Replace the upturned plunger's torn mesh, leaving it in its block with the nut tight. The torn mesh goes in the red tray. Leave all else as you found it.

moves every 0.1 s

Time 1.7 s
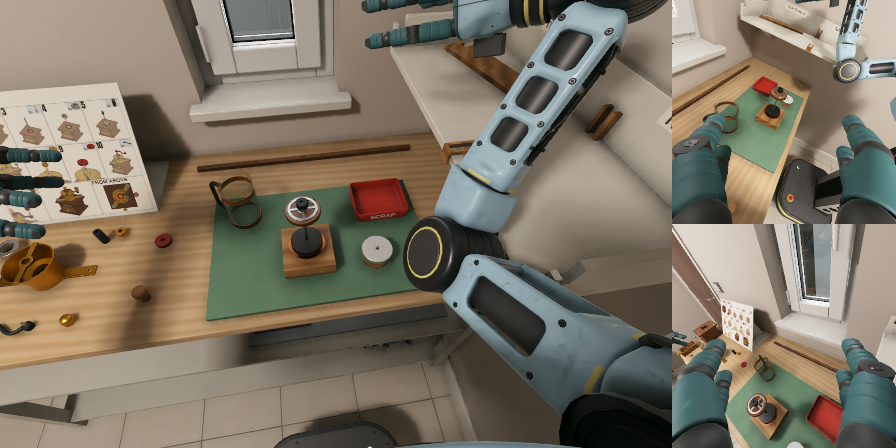C553 R520541363427538556566521572112t519434631i519566631m481566631r481434631e534583299 L410568315584544531546471416112t519566631i519434631m481434631r481566631e384589239

R501499499 L501499499
R502497499 L501497499
R502492499e500492500 L502492499e500492501
R502484499e500485500 L502484499e500484501
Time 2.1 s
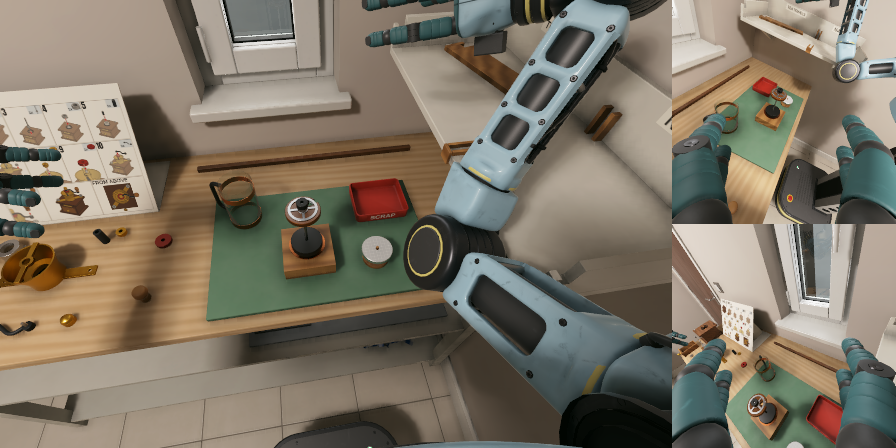C553 R520540363427538556567521572112t519434631i519566631m481566631r481434631e534583300 L410567315584544531546471416112t519566631i519434631m481434631r481566631e384589239

R501476499e500477500 L502475499e500476501
R501469498e501471502 L501468498e499471503
R501467498e501469502 L501466498e499470503
R502469499e500470501 L501469499e499470502
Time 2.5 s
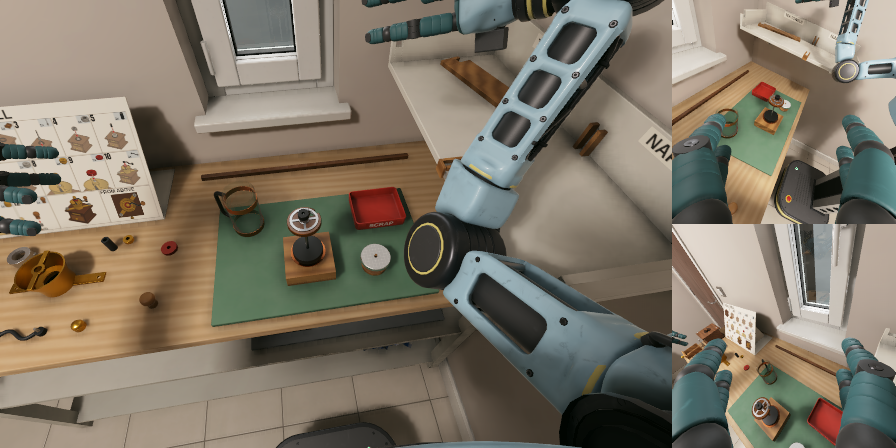C553 R520539363427538556566521572112t519434631i519566631m481566631r481434631e534583300 L410566315584544531546471416112t519566631i519434631m481434631r481566631e384589240

R502471499e500471501 L502470499e500471501
R502472499e500472500 L502472499e500472501
R501472499e500473500 L502472499e500472501
R501472499e500473500 L501472499e500472501
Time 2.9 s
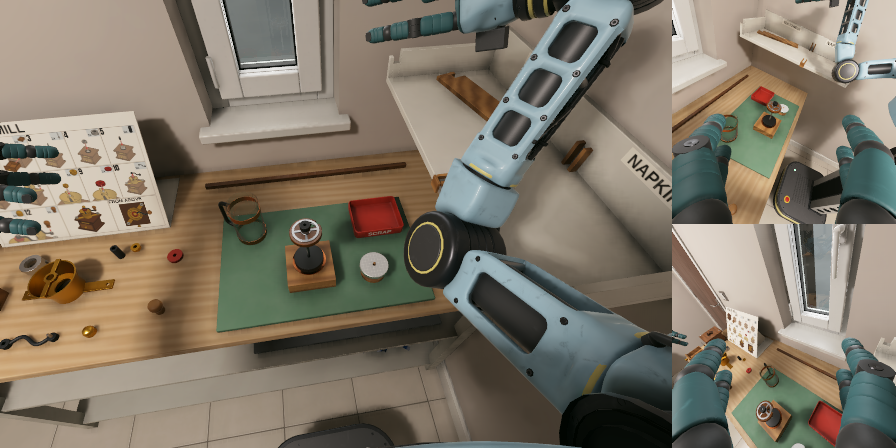C553 R520539363427538556567521572112t519434631i519566631m481566631r481434631e534583300 L410566315584544531546471416112t519566631i519434631m481434631r481566631e384589240

R501473499e500473500 L501473499e500472501
R502473499e500473500 L501473499e500473501
R502476498e500476498 L502476498e501475500
R502482498e500481497 L502482498e502479499
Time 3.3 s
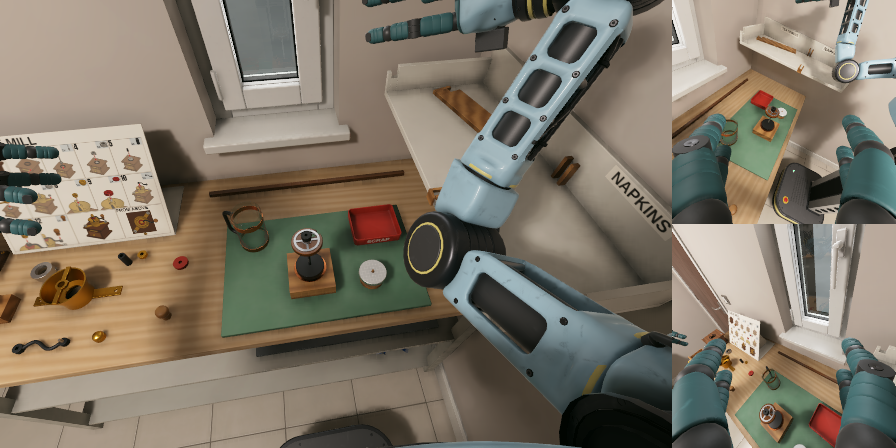C553 R520540363427538556567521572112t519434631i519566631m481566631r481434631e534583300 L410567315584544531546471416112t519566631i519434631m481434631r481566631e384589240

hold
hold
hold
hold
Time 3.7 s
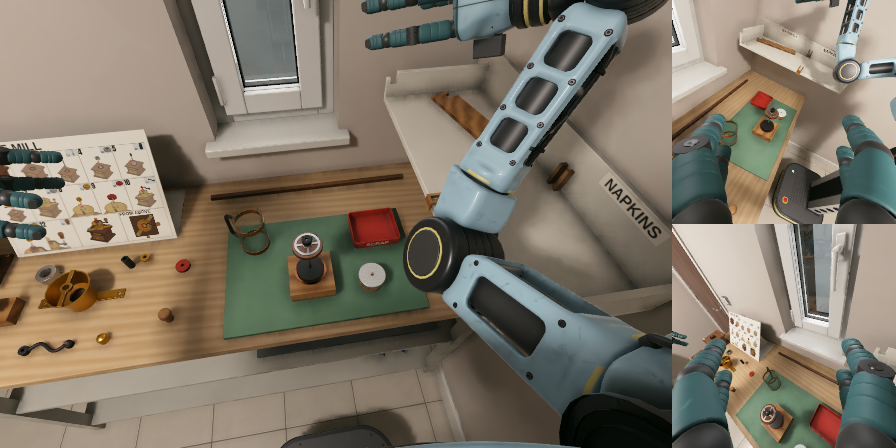C553 R520541363427538556567521572112t519434631i519566631m481566631r481434631e534583299 L410568315584544531546471416112t519566631i519434631m481434631r481566631e385589239

B501502499
B503508493
L501499499 B506519484
B510531475
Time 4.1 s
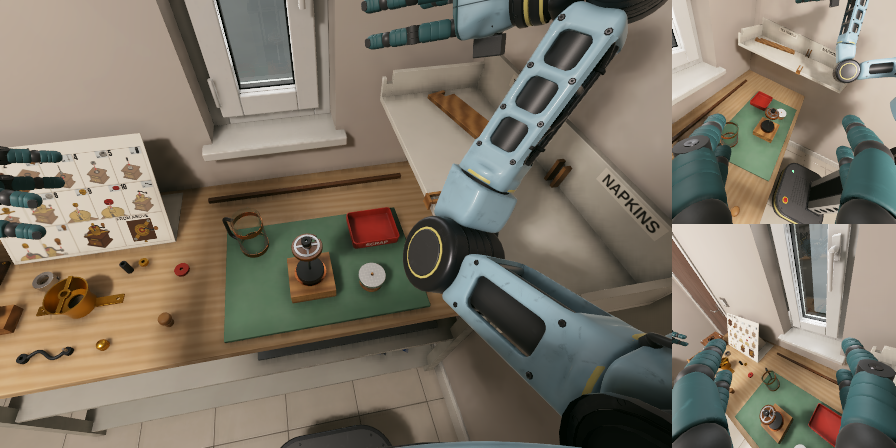C553 R520541364427538556566522572112t519434631i519566631m481566631r481434631e533583300 L410567315584544531546471416112t519566631i519434631m481434631r481566631e384589238

B514541467
B517548461
B519553457
B519555455
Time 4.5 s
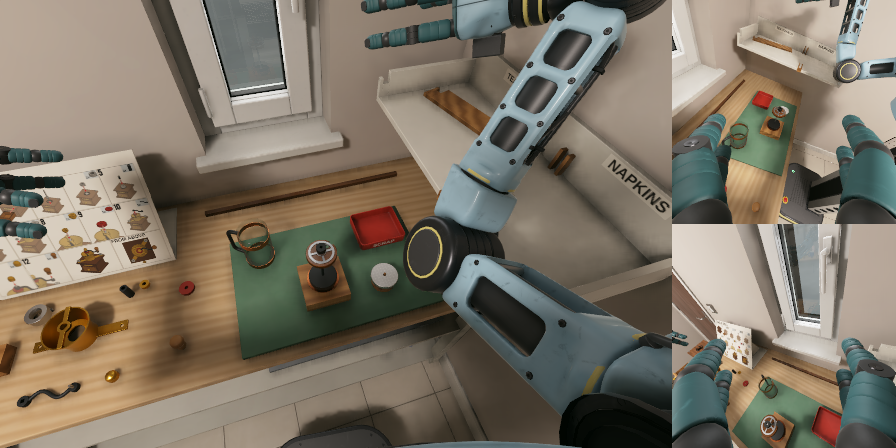C553 R520541364427538556567521572112t519434631i519566631m481566631r481434631e536583300 L410568315584544531546471416112t519566631i519434631m481434631r481566631e388589237

B519555455
B519553457
B517548461
B514540467
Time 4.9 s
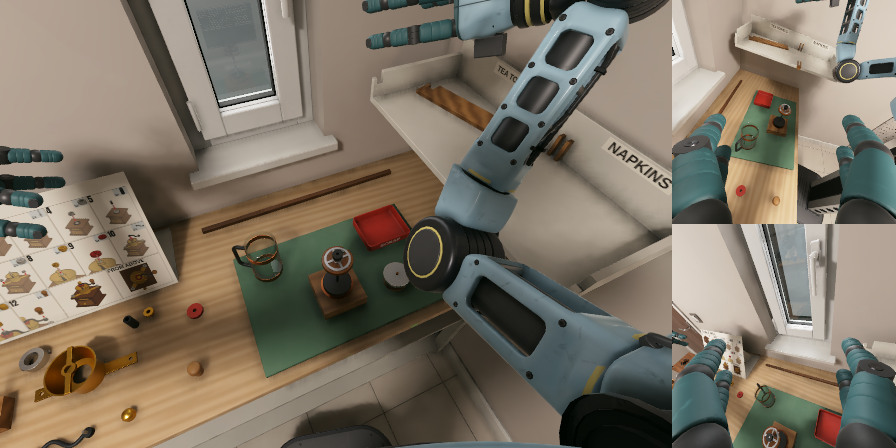C553 R521541363427539556567521571112t519434631i519566631m481566631r481434631e536583300 L411568315584543531546471416112t519566631i519434631m481434631r481566631e388589237

B510530475
B507519484
B503508493
hold
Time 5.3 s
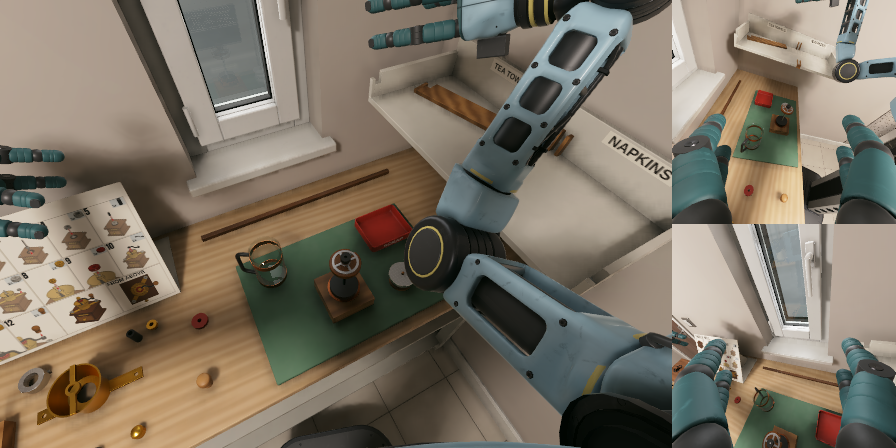C553 R521541363427538556567521571112t519434631i519566631m481566631r481434631e536583299 L411568315584544531546471416112t519566631i519434631m481434631r481566631e386589239

hold
hold
hold
hold
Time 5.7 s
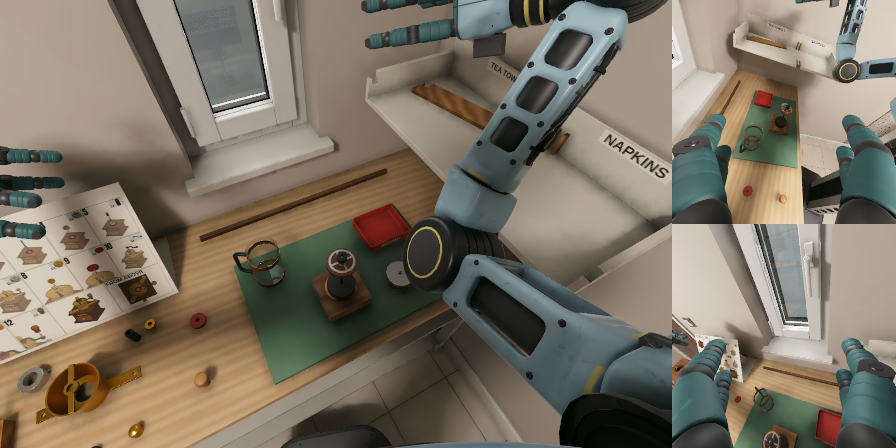C553 R520541363427538556566521572112t519434631i519566631m481566631r481434631e534583300 L410568315584544531546471416112t519566631i519434631m481434631r481566631e384589239

hold
R502500499
hold
hold
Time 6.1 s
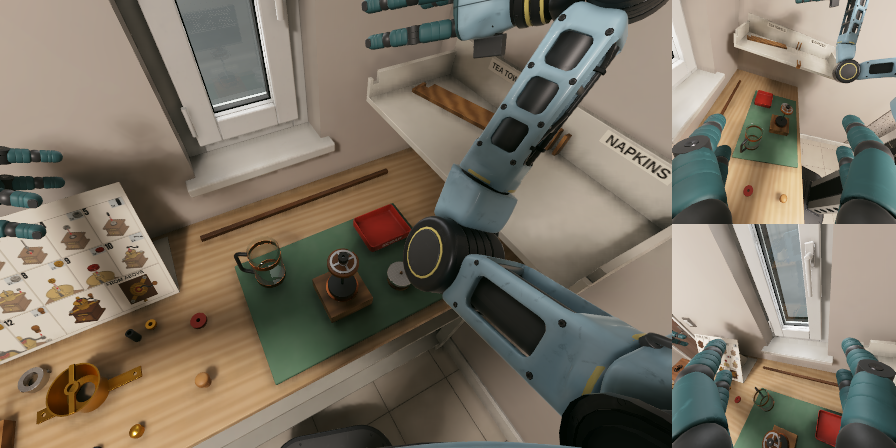C553 R520541363427538556567521572112t519434631i519566631m481566631r481434631e534583299 L410568315584544531546471416112t519566631i519434631m481434631r481566631e385589239

hold
hold
R498506501500503497500t500506500i500494500m500494500r500506500e506507498 Lt500494500i500506500m500506500r500494500
R496512502499506494500t500512500i500488500m500488500r500512500e512514495 L502500499t500488500i500512500m500512500r500488500
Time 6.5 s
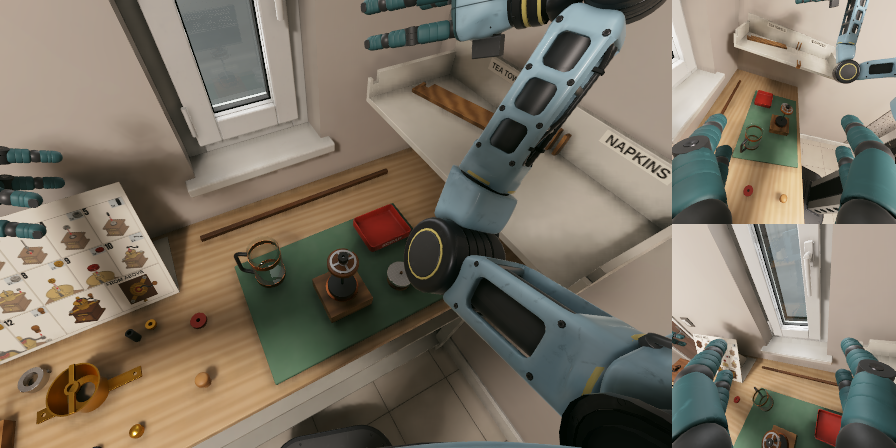C553 R520542364428540557568520571110t519437631i519563631m481563631r481437631e534584299 L410568315584544531546471416110t519563631i519436631m481436631r481564631e385589239

R494519503499509492500t500512500e518520492 L507502500499501502500t500488500i500512500m500512500r500488500
R493525504500511490500t500511500i500489500m500489500r500511500e520523489 L513506501499502503500t500489500i500511500m500511500r500489500e496494498
R491535504501515487500t500511500i500489500m500489500r500511500e515529482 L521512503498504506500t500489500i500511500m500511500r500489500e493491497
R489546504502519484500t500511500i500489500m500489500r500511500e510533474 L529518506496505509500t500489500i500511500m500511500r500489500
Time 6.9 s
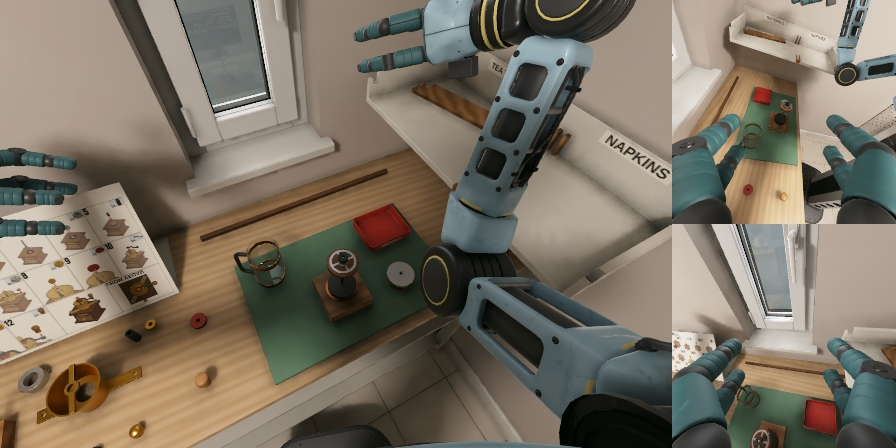C553 R517551366443548567579511560081t519452631i519550632m481550632r481450632e540591296 L414571316583548528545471415082t519548631i519450631m481450631r481550631e383588238

R488555501503521483500t500511500i500489500m500489500r500511500e507538465 L540526509495507513500t500489500i500511500m500511500r500489500
R489560498505521484500t500511500i500489500m500489500r500510500 L550533512494508516500t500489500i500511500m500511500r500489500
R493563493507519486500t500511500i500489500m500489500r500511500 L558539515494510520500t500489500i500511500m500511500r500489500
R496563488508517488500t500511500i500489500m500489500r500511500 L562541517494510522500t500488500i500511500m500511500r500489500
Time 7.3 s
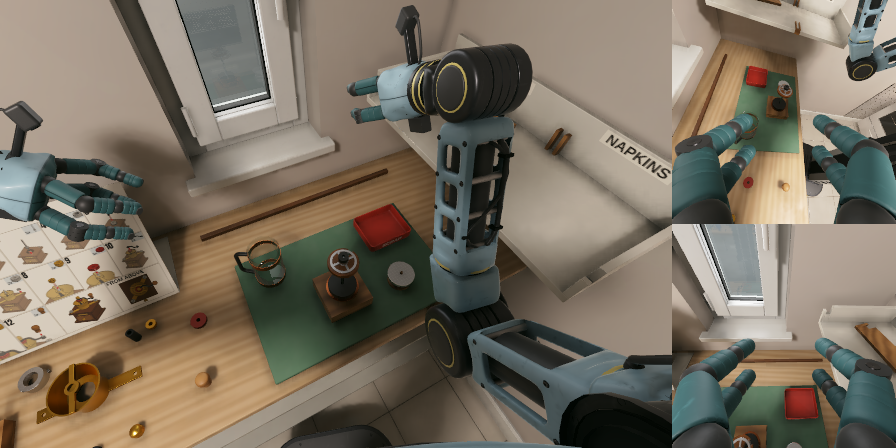C553 R514571366470552580592493539056t519465631i519537632m481537632r481462632e543604283 L430582320575564516541473413056t519535631i519462631m481462631r481538631e384586244

R499563482509514491500t500512500i500489500m500489500r500511500 L564541519494510523500t500488500i500512500m500512500r500488500
R502562478509512493500t500505499i500488499m500488499r500512499 L564542519495510523500t500489500i500512500m500512500r500488500
R505561475509509495500t500506499i500495499m500495499r500506499 L565542519495510522500t500494500i500511500m500511500r500489500e535503551
R507560472508507497500t500503500i500494500m500494500r500506500 L565542518495509522500t500496500i500506500m500506500r500494500e542503551
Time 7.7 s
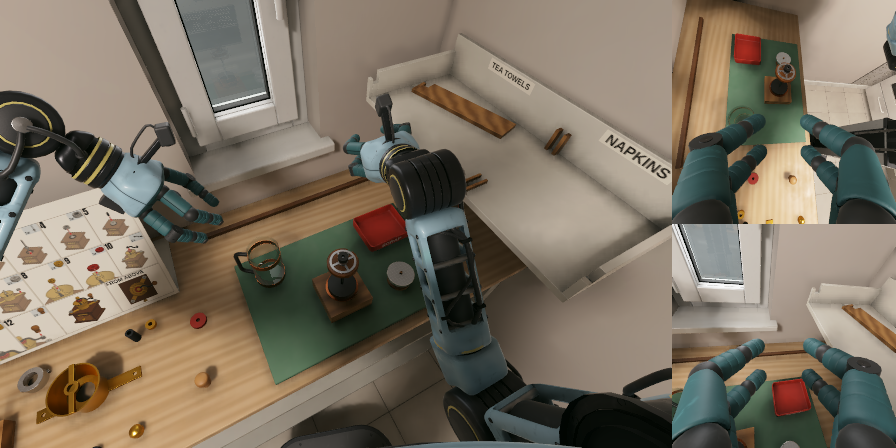C553 R515592359485545588595482525036t519474631i519527631m481527631r481473631e547615261 L450597326558581503537477410032t519523631i519475632m481475632r481525632e391586259

R510559470508505499500t500505499i500495499m500495499r500505499 L566542516495509523500t500496499i500505499m500505499r500495499
R512559467508503500500t500512497i500481495m500481495r500519495 L567542513496508523500t500491497i500512496m500512496r500488496e545491548
R514558465507500502500t500504499i500493498m500493498r500507498 L568543510497507524500t500499500i500502500m500502500r500498500e547489544
R516558463507498503500t500497501i500502501m500502501r500498501 L567543507499506524500
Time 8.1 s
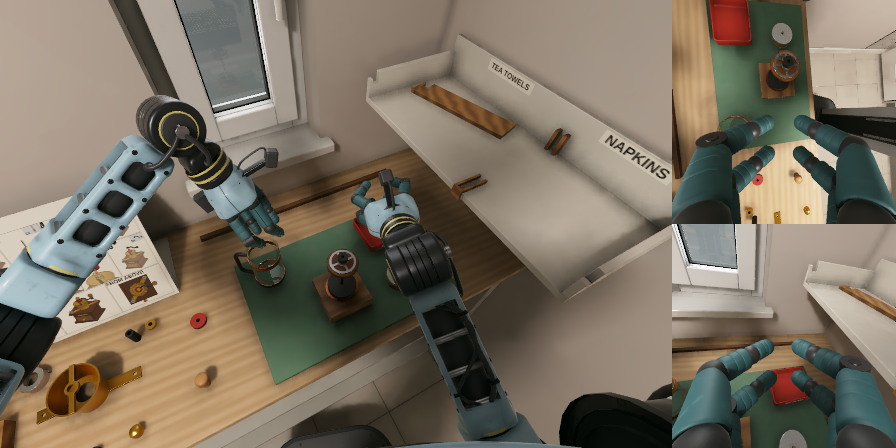C553 R518611349488537592596480520017t519482629i519516629m481516629r481484629e556617236 L471612330535593493534481408020t519518630i519482630m481482630r481518630e406585274

R518558462506495504500 L565542505501505524500t500505501
R519558460505493504500 L562540503504505523500
R519558459503490505500 L555534502506504521500t500501500
R518558459501487507500 L545528501507503517500i500499500m500499500r500501500
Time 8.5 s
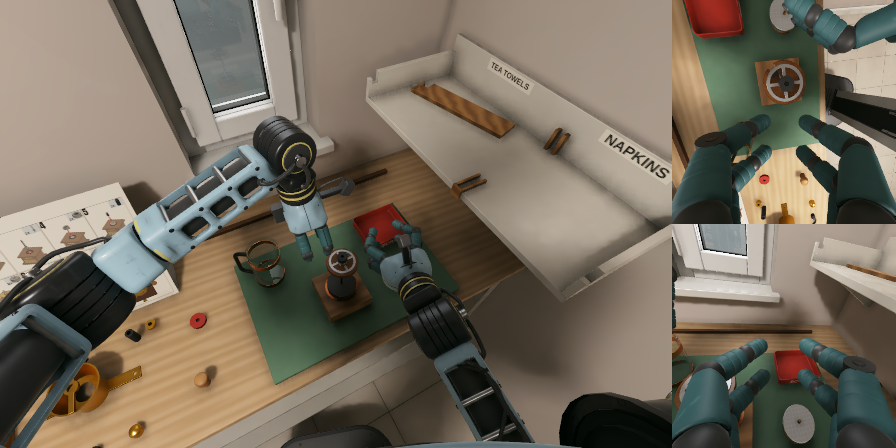C553 R524630337479532592595484527031t519476631i519523631m481523631r481477631e565611217 L489625331510599495532492406027t519522631i519479631m481479631r481521631e424582284

R514558460499484507500 L533519500506502513500
R509557462497482508500 L523513500505502509500
R496555467495481508500
R484550472495480508500 L505503499
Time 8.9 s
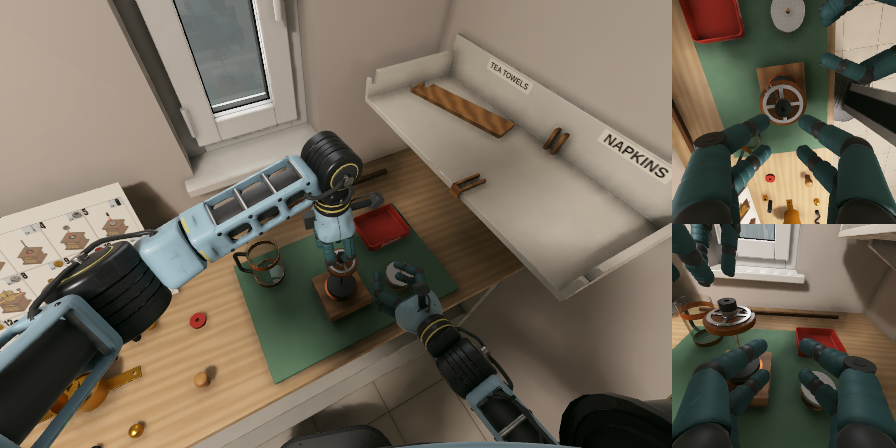C553 R525649325458531585588494546031t519476631i519523631m481523631r481477631e578605213 L496629332500600499530499405027t519522631i519478631m481478631r481522631e435581287

R473540480496482506500
R469528486497485504500
R470516492498488502500
R475508495499491501500
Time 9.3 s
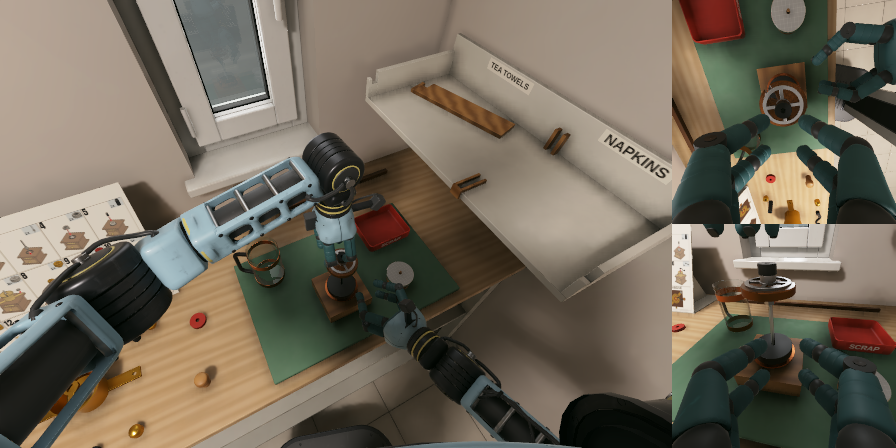C553 R515659320443531576580500560031t519476631i519523631m481523631r481477631e584606221 L497629332500600500530500405027t519522631i519478631m481478631r481522631e435581287

R484504497500495501500 L500499499
hold
hold
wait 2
R499499499
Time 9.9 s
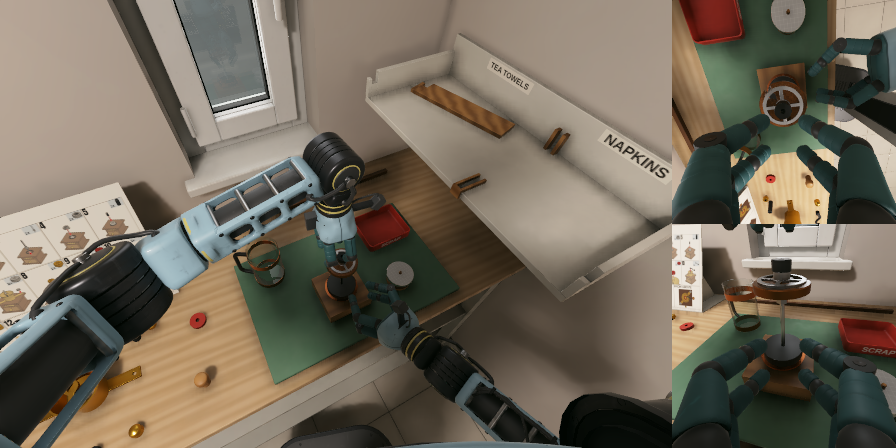C553 R513659320440531574578500563031t519476631i519523631m481523631r481477631e584607223 L497629332500600500530500405027t519522631i519478631m481478631r481522631e435581287

hold
R499498498 L499499498
R498498498 L499499497
hold
hold
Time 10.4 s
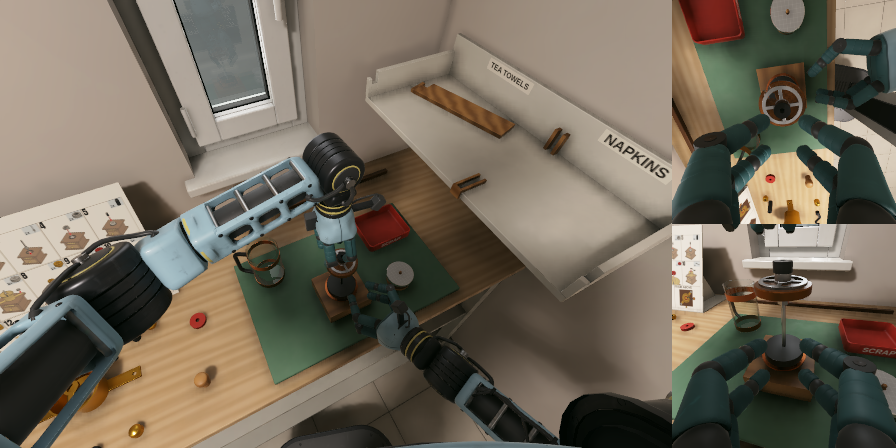C553 R512659319440531574578500563031t519476631i519523631m481523631r481477631e584607223 L497629332500600500530500405027t519522631i519478631m481478631r481522631e435581287

hold
L499500499
hold
L499500499
R497500502501500501500 L499504500501500500500
R494501505502499501500 L498510501
R489503512504499503500 L498516502
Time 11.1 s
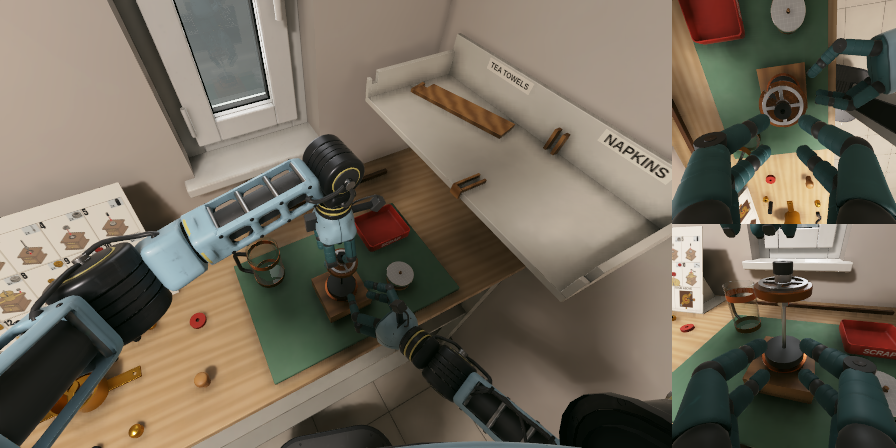C553 R512659320440530574578500563031t519476631i519523631m481523631r481477631e584607224 L497630332500600500530500405027t519522631i519478631m481478631r481522631e435581287

R485504517506499504500 L498520502
R483504520505500504500 L499520501e504509495
R483504519 L499517500
R484504517502500501500 L499511498
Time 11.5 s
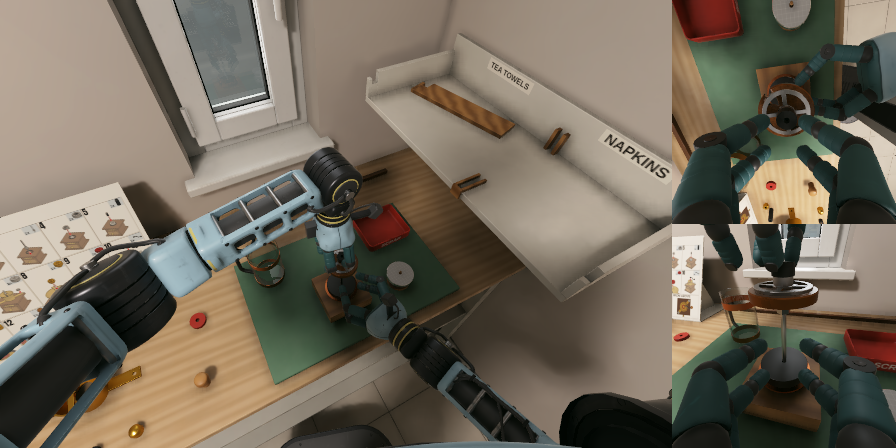C553 R507660326439523575578500563031t519476631i519523631m481523631r481477631e578611229 L497637333500600500530500405027t519522631i519478631m481478631r481522631e436583285

R485504515
R488503513
R490502510
R494501507
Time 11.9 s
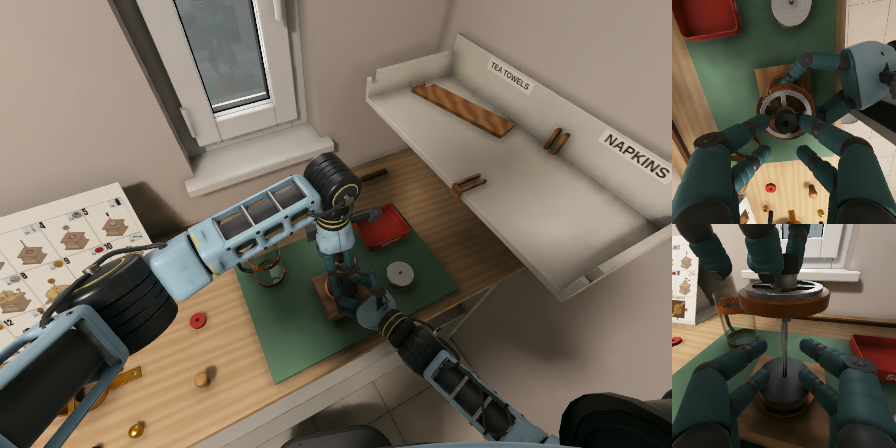C553 R503662332438522576577500563031t519476631i519523631m481523631r481477631e574614234 L496638332500600500530500405027t519522631i519478631m481478631r481522631e436584285

hold
hold
hold
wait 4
R500500498
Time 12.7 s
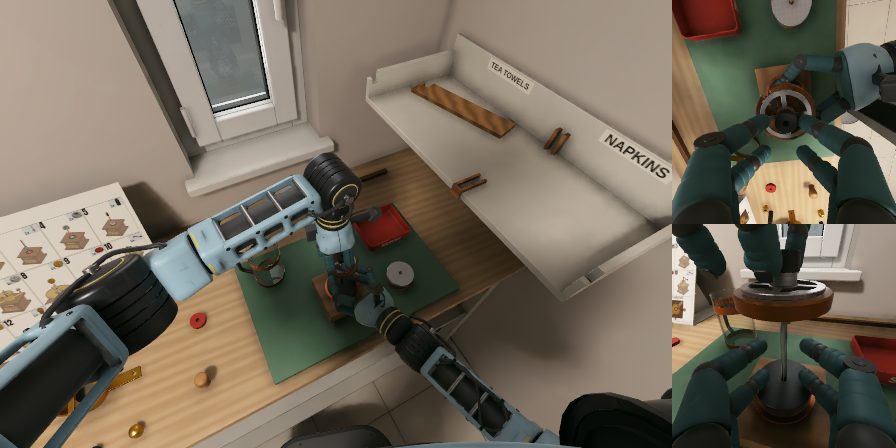C553 R502662332438522576577500563031t519476631i519523631m481523631r481477631e573614235 L496638332500600500530500405027t519522631i519478631m481478631r481522631e436584285

hold
hold
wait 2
R500502499
R500505499
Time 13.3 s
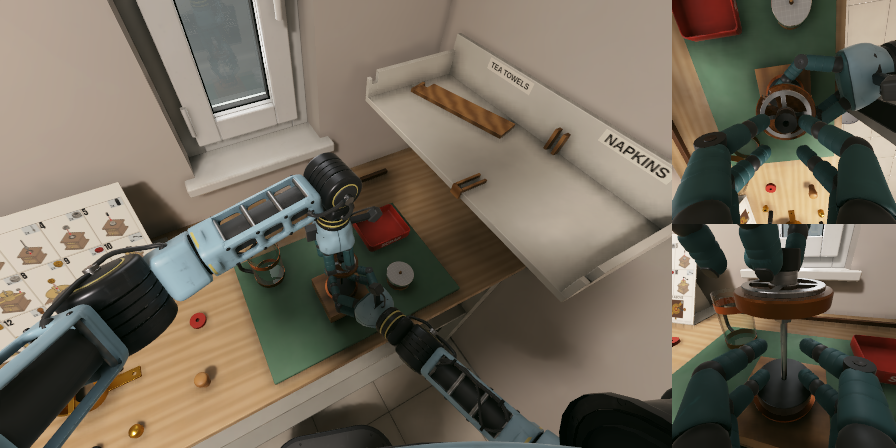C553 R502662332438522576577500563031t519476631i519523631m481523631r481477631e573614234 L496638332500600500530500405027t519522631i519478631m481478631r481522631e436584285

R499508499
R499509499
R500510499
hold
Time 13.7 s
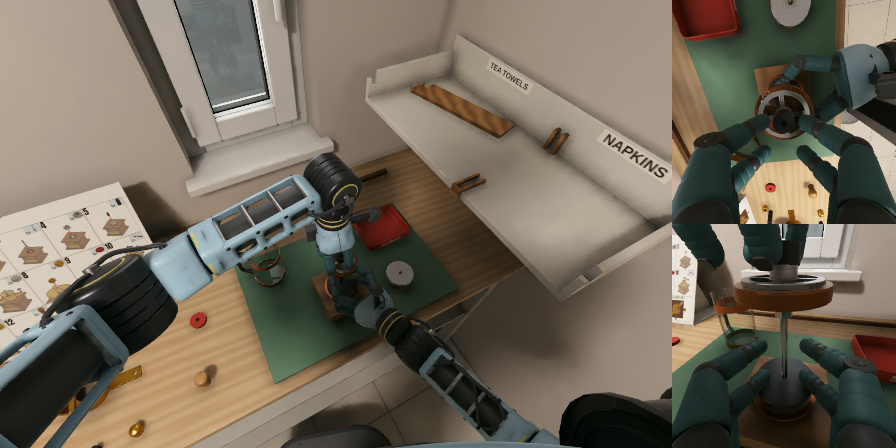C553 R502663333438521576577499563031t519476631i519523631m481524631r481477631e572614236 L496638333500600501530501405027t519522631i519478631m481478631r481522631e436584286

hold
Rr500498500
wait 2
L499500502
Rr500498501 Lt500494500i500507500m500507500r500493500
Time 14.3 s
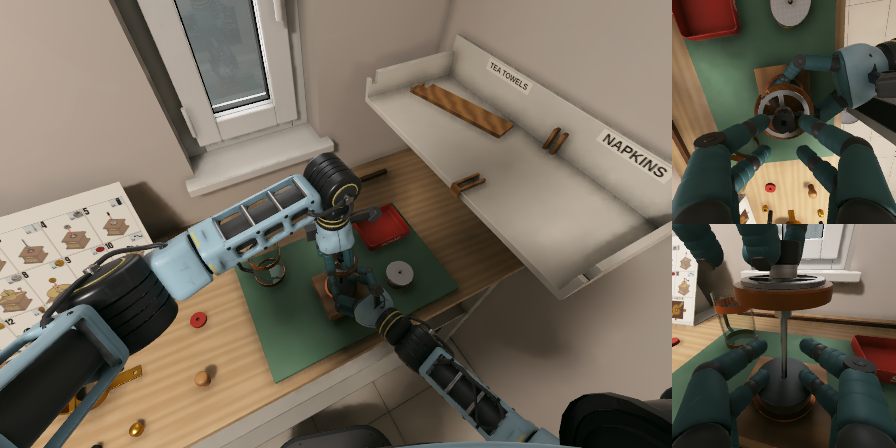C553 R502663333438520576577500563031t519476631i519523631m481524631r481477630e572615236 L496638333500600501530501405027t519522631i519478631m481478631r481522631e436584286

Lt500497500i500503499m500503499r500497499
Lt500492498i500513496m500513496r500487496
Lt500495500i500505500m500505500r500495500
Lt500501500i500499500
